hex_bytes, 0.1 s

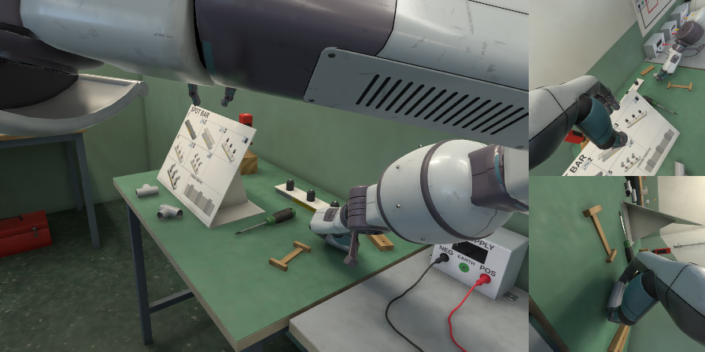R 208 475 769, 43 75 51, -76 0 65, 31, tips 22 22 153, 22 93 154, 9 54 86. L -142 162 982, 0 100 0, -99 0 -16, 54, tips 21 -20 153, 30 -95 155, 6 -95 155. Base. Camera 496, 1 37 93, 100 -4 0

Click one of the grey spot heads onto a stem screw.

800800800800800800DC98017E980D80080D80D8007FE7EF8008008008008008008A9800800800800800800800800800800800800
